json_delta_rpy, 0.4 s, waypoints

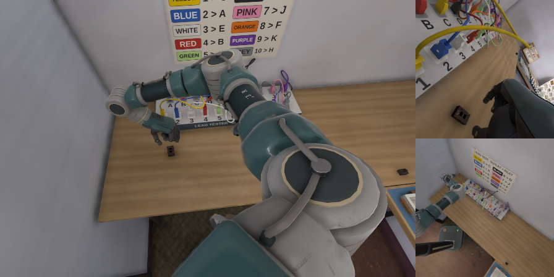R 476 -216 84, -24 17 -96, -54 -84 -1, 30, tips 15 15 124, 15 78 126, 7 43 74, -10 40 66, -22 39 59. Base. Head -45 57. Camera 104 -53 698, 38 -38 -84, -71 -71 0

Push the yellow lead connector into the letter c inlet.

{"arm": {"position": {"x": -84.0, "y": 1.0, "z": 17.8}, "rotation": {"roll": 0.0, "pitch": -1.3, "yaw": 5.6}, "thumb": {"thumb_x": 0.1, "thumb_y": -0.2, "thumb_z": 0.0}, "index": {"index_x": 0.0, "index_y": 1.0, "index_z": -1.0}, "middle": {"middle_x": 0.0, "middle_y": 0.0, "middle_z": 0.1}, "ring": {"ring_x": 0.0, "ring_y": 0.0, "ring_z": -0.3}, "little": {"little_x": 0.4, "little_y": 0.1, "little_z": -0.7}}, "base": {"forward": -0.1, "left": 0.0, "turn_left": 0.0}}
